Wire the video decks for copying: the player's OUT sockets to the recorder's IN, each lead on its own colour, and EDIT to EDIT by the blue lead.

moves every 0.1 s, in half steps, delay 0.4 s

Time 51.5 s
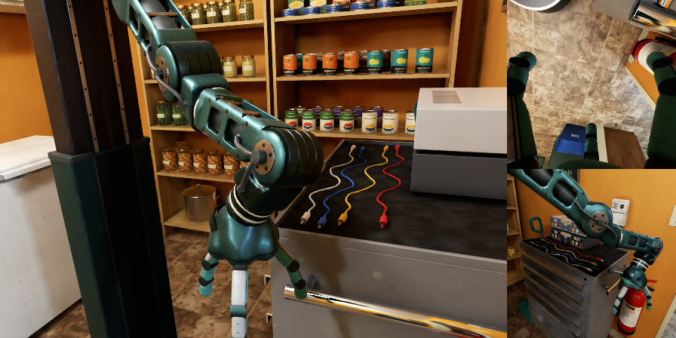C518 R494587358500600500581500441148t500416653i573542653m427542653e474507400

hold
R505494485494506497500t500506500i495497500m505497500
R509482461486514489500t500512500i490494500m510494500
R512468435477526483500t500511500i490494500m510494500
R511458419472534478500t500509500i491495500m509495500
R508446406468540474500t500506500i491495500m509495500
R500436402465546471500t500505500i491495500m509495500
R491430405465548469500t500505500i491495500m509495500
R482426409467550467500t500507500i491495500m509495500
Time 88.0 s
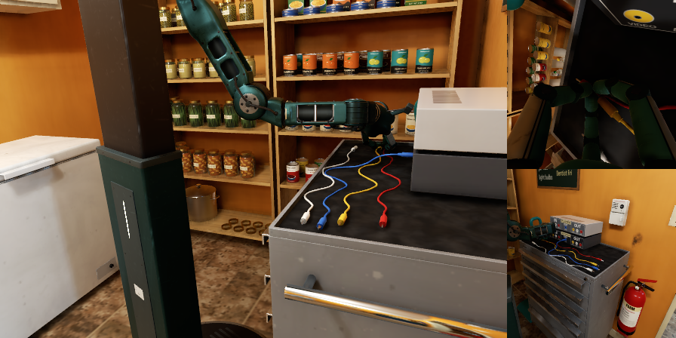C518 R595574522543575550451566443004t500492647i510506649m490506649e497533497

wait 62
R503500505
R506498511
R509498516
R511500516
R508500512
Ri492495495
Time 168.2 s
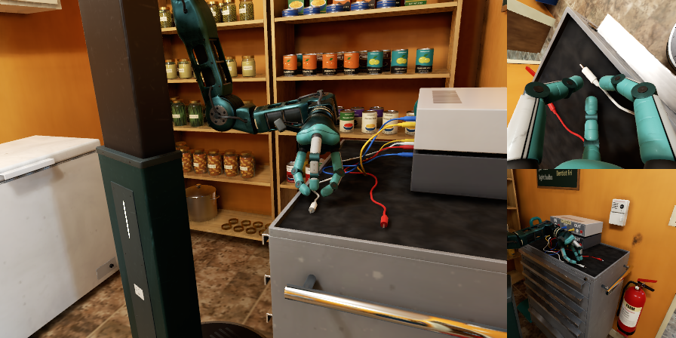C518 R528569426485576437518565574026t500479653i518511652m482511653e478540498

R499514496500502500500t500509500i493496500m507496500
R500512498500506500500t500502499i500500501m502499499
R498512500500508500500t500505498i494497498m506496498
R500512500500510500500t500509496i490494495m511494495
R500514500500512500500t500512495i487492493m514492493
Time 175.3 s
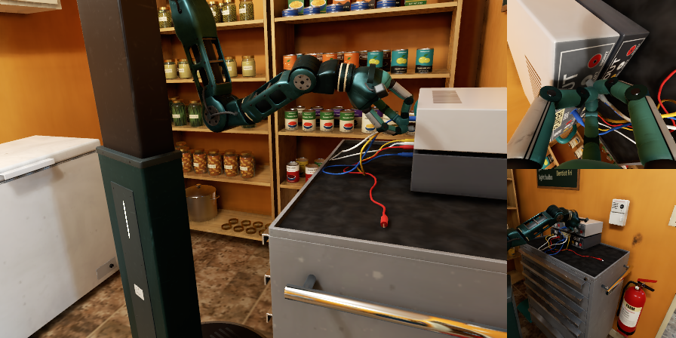C518 R580543449572569501439564547000t500501643i510506650m490506650e478539492

R502498500t500507495i473484478m527484478
R493498505t500493504i490494494m510494494
R484494507498500498500t500483509i503502502m496502502
R474486507495502493500t500483508i505503502m494503502
R467480504490504486500t500486506i507504503m492504503
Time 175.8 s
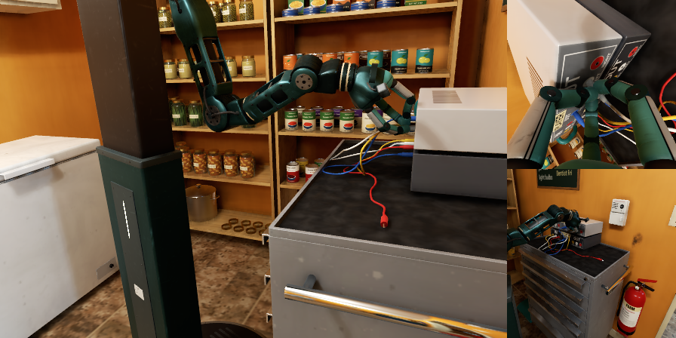C518 R581543448572569501439564547000t500501643i510506650m490505650e479539491

R465486491484510475500t500490502i509505502m491505502
R465496479481516470500i506503501m494503501
R471506472484520475500
R479510472489522482500
R485512473493520484500
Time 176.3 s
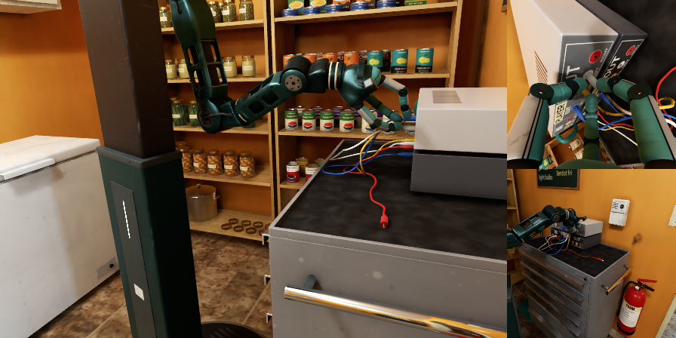C518 R576539449577563496445571544018t500483652i515509653m485509652e473540495

R484512477493520484500
R480520468492530486500
R474532454494544489500
R474534444496552491500
R477538441500558498500
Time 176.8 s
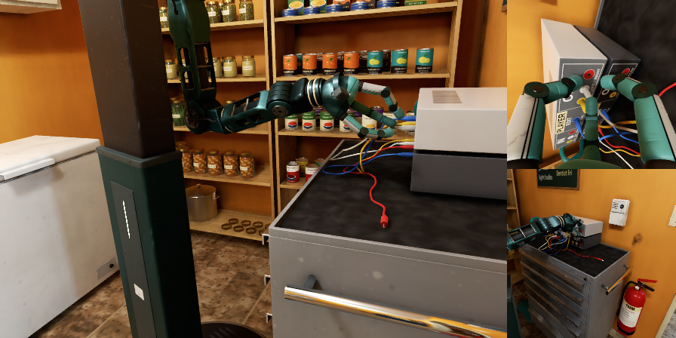C518 R570541441586545475468584543029t500477653i520511653m480511653e463542502

R480538443507558507500
R482540446512558512500
R483538450515556517500
R486536455519552520500
R490534457524548523500
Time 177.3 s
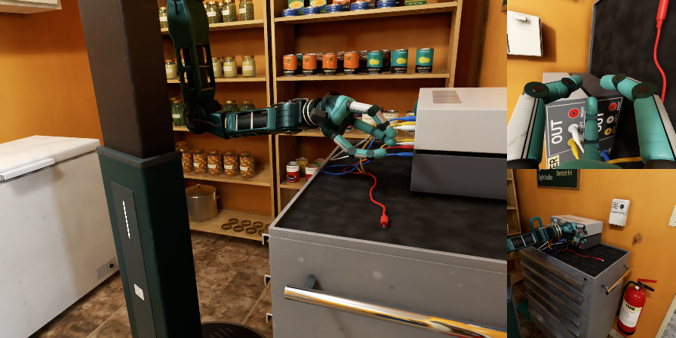C518 R563549428570539440494587549029t500477653i520511653m480511653e462542503

R491534460526546525500
R494530464527542528500
R495528471525534527500
R497524475522524524500
R497522481514516521500
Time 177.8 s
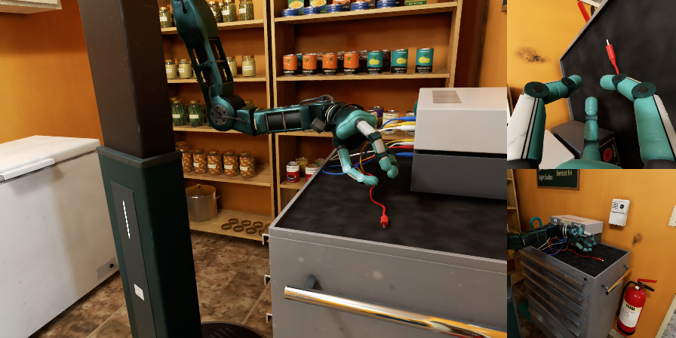C518 R558559415528559424506578563029t500477653i520511653m480511653e479539496

R498516487510508514500
hold
hold
hold
R500508490
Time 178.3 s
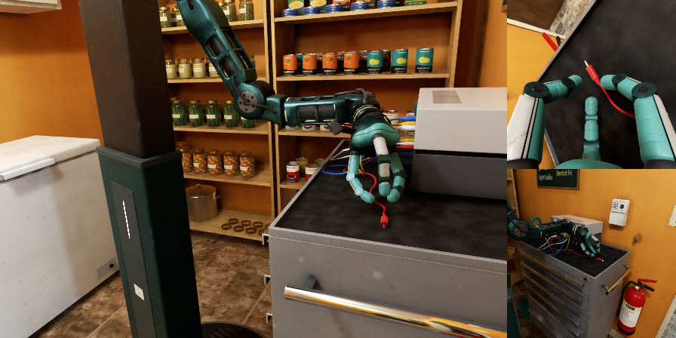C518 R556567408496575434507566575029t500477653i520511653m480511653e498531487

R498516477
R497520471500498500500
R497520471
R498518477
R500516488t500504500i496498500m503498500
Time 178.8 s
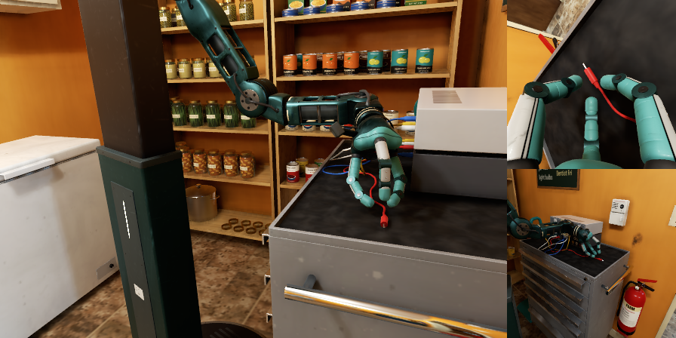C518 R556568407495576435507565575029t500477653i520511653m480511653e500529486

R501512496t500510500i492495500m508495500
R498512500500502500500t500503499i498499499m502499499
R498512500500506500500t500506497i493496497m507496497
R500514500500508502500t500510495i488493494m512493494
R500514500500508502500t500513495i485491493m515491493
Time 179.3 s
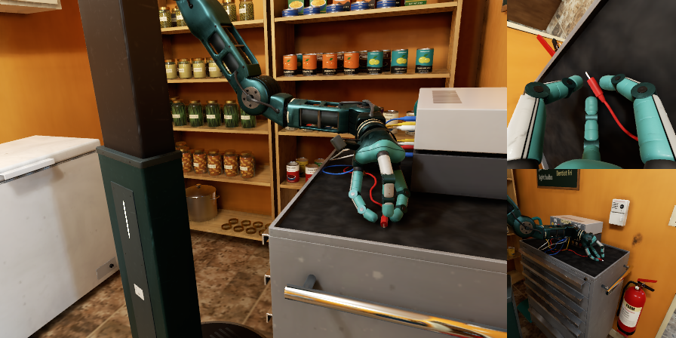C518 R555573401495576435506566575024t500479653i517510653m482510653e502527482

R500514500502508500500
hold
hold
R500508500
R500500500t500501499
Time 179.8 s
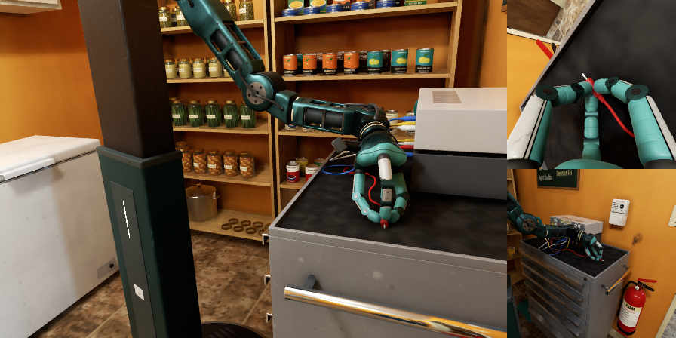C518 R555574401491575434510566574004t500495648i511506651m489506651e506524481

hold
R498500500i487493492m514492492
Rt500501500m513493493
hold
hold
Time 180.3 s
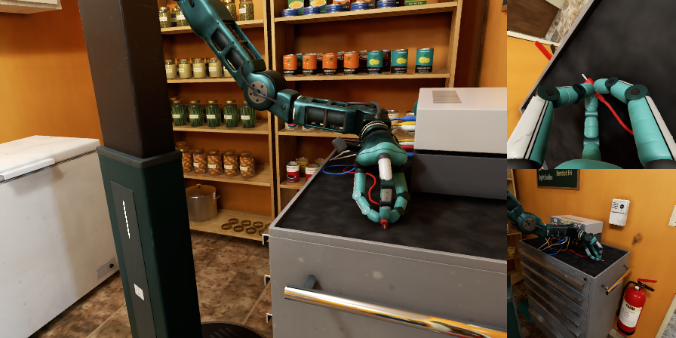C518 R555574401491576435511566575004t500495647i511506651m489506651e506524481

hold
R500486502497498495500
R499472504492496488500
R499468508487490481500
R498472512482482478500
R499474518478474476500
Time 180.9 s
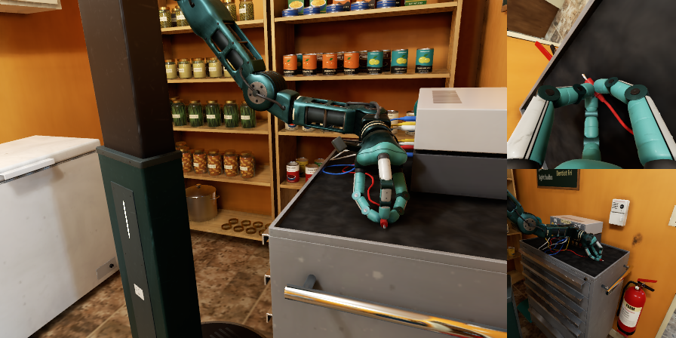C518 R555574401491576435511566575003t500495648i511506651m489507651e505525481

R500472522478470478500
R499472528479466480500
R500472531479462482500
R500474535481460484500
R501474537484458489500
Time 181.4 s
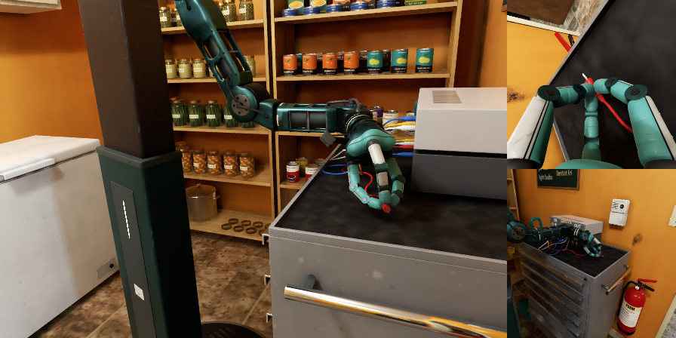C518 R555566403511567426513573568003t500495648i511506651m489507651e493533487

R502474541487458492500
R504474543487456493500
R506474546491454496500
R507474548494454501500
R511474551497454506500
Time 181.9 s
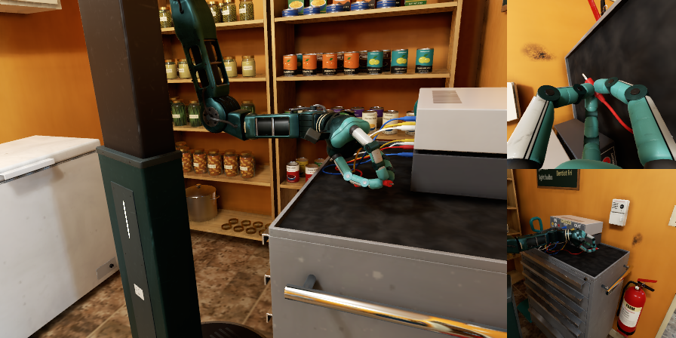C518 R557559412546550426503582557003t500495648i511506651m489507651e473540497

R512474553499454508500
R514472554502456513500
R516472554503458517500
R521474553506460523500
R523476549507462526500
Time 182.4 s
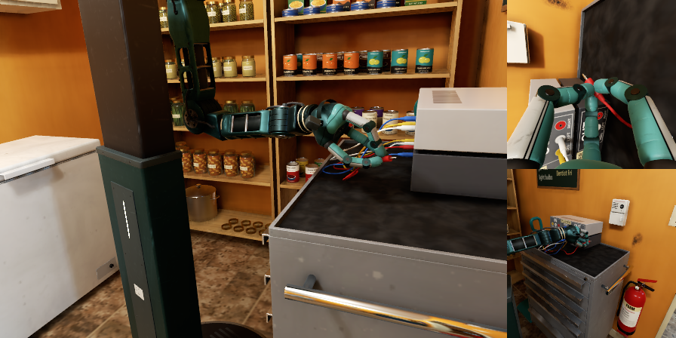C518 R559552425573545448482586548003t500495648i511506651m489507651e461542503

R527480540509468528500
R531484530511476529500
R532486516510484524500
R529492506505490515500
R518496499503494507500
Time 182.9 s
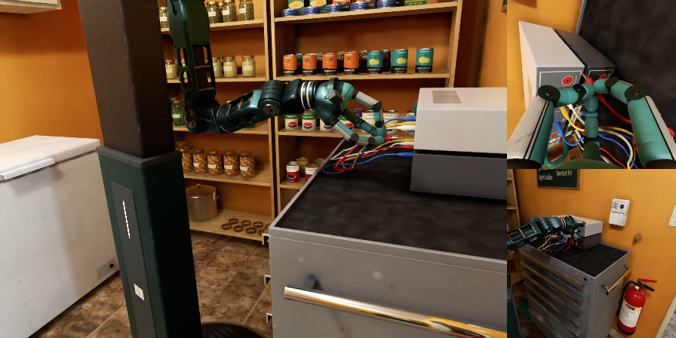C518 R564545439578559478451578539003t500496648i511506651m489507651e463542501

R506500499502498502500
hold
hold
R504500499498498498500
R509500496499496496500
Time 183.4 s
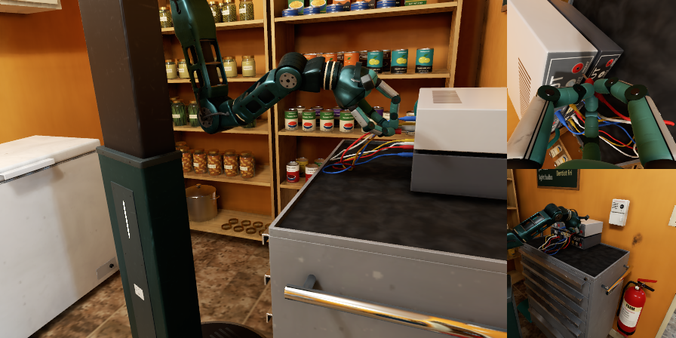C518 R571543443568573493434566536003t500496648i511506651m489507651e474540493

R511500494
R509502496
R507500497
R507500497
R507500497
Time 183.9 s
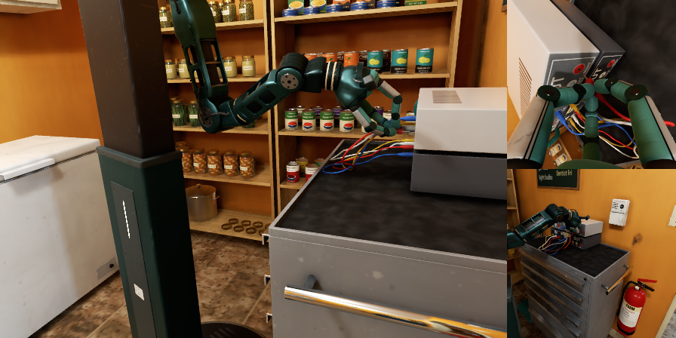C518 R572543443569572493434567534003t500496648i511506651m489507651e474540492

R507500497
hold
hold
R502500500
R502500500
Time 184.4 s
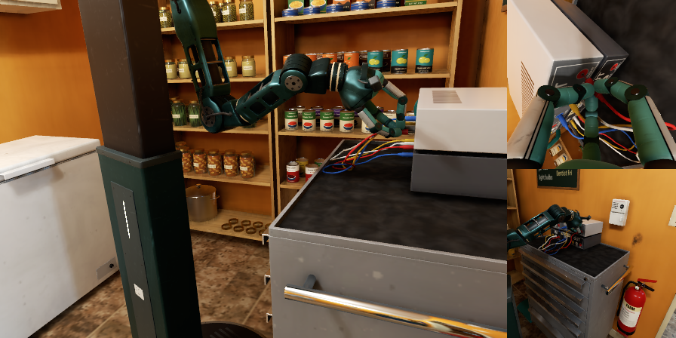C518 R574543442570572494434567534003t500496648i511506651m489507651e476539491

hold
hold
R502500498t500509494i478487484m523487484
R504500499t500518486i467481470m534480469
R507500497t500520484i464479465m536479465
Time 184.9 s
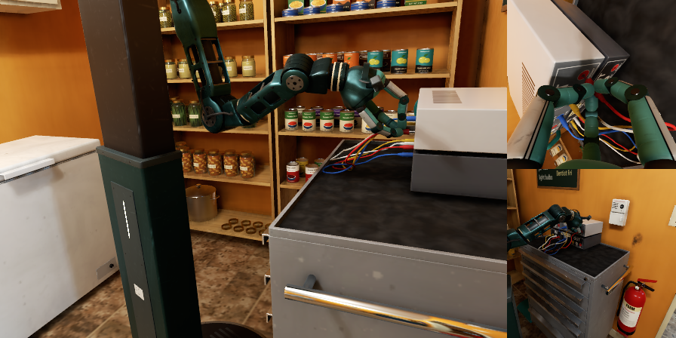C518 R574543442570572494434567534003t500496648i511506651m489507651e476539491

R509500498t500516487m535480466
R511500496t500515488
R515500495
R515500495
R515498495
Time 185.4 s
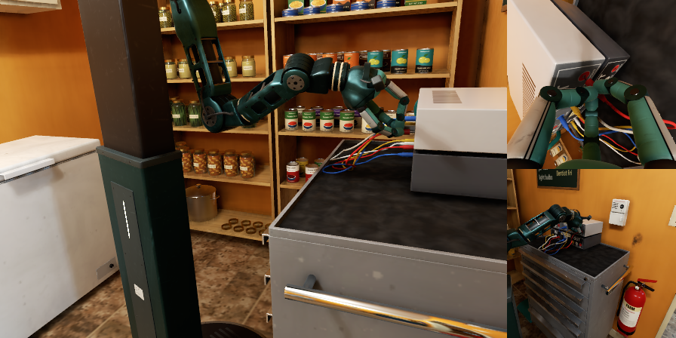C518 R575543441569572494434567534000t500501644i510506650m490506650e477539490

R518500493
R522500494
hold
hold
Rt500514489
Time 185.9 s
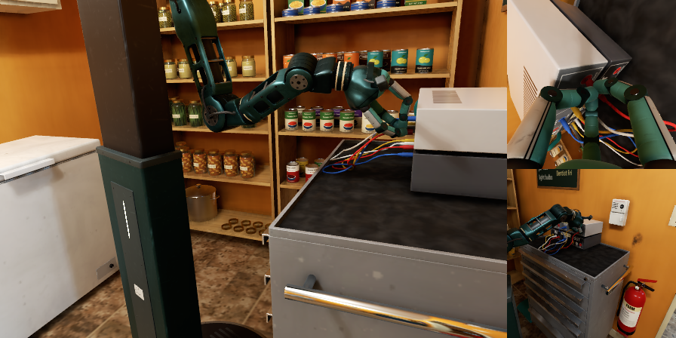C518 R576543441569572494434567534000t500501644i510506650m490506650e478538489

R511502498
hold
R506502499t500510493i474485480m525485480
R502500502t500502498i493496496m507496496
R495498505t500499500i501500500m499500500
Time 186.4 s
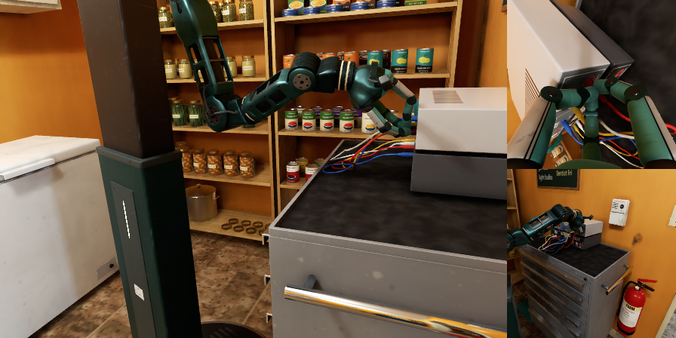C518 R578543440569572494434567534000t500501644i510506650m490506650e479538488

R484496509t500499500i501501500m499501500
R475494512t500499500i501501500
R473480513498500498500
R471464513499502496500t500494502i502501500m498501500
R463452515498506491500t500483505i508505501m492505501
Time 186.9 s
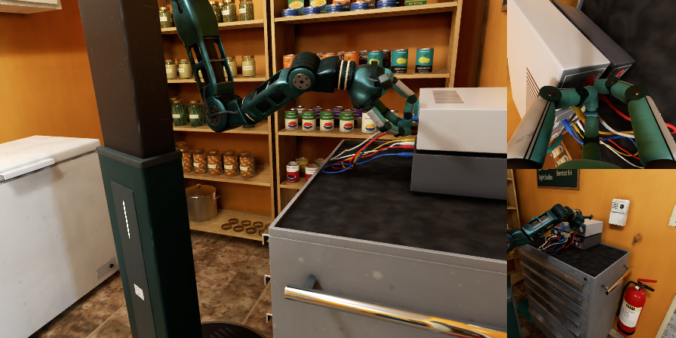C518 R578542440570571494434567534000t500500644i511506651m489506651e479538489

R452442519495510485500t500475506i514508501m486508501
R440432527492514478500t500473505i517510501m483510501
R437428531491516474500t500476503i518510501m482510501
R442434528491518472500t500478502i518510501m482510501
R453448522491516474500t500484501i513507500m487508500
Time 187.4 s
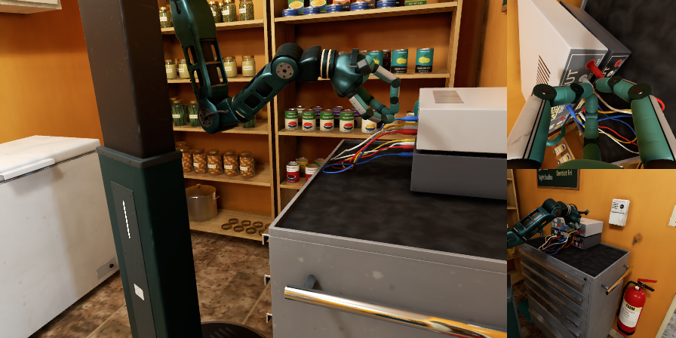C518 R569534444573568490439571535015t500489648i516509652m485509651e474540492

R467464514494512480500
R482480509494508487500
R493492505497504493500
hold
R500500500
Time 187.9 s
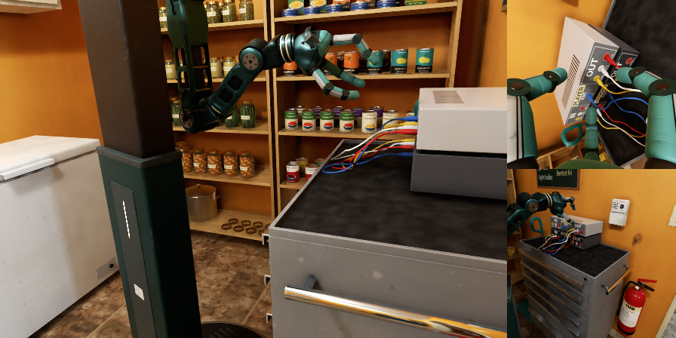C518 R554516451584547473463586536077t500453653i541523653m460523652e457542506

hold
hold
hold
hold
hold
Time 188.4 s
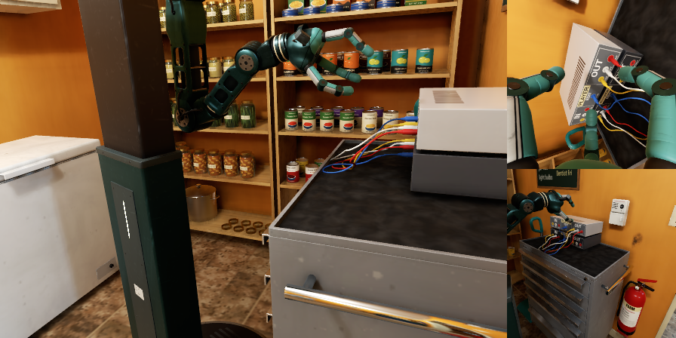C518 R553515451585544471466587535080t500452653i542524652m458524652e455542508

hold
hold
hold
hold
hold
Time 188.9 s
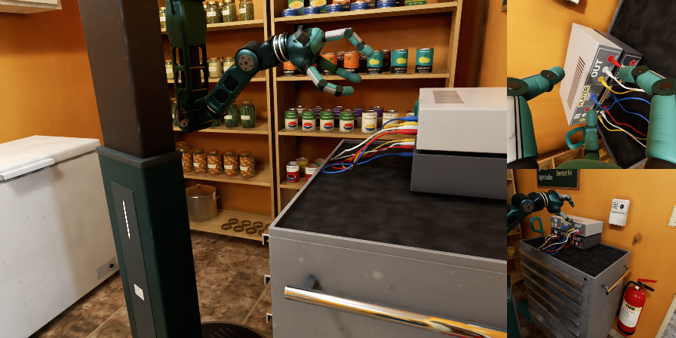C518 R553515451585544471466587535080t500452653i542524652m458524652e455542508

done
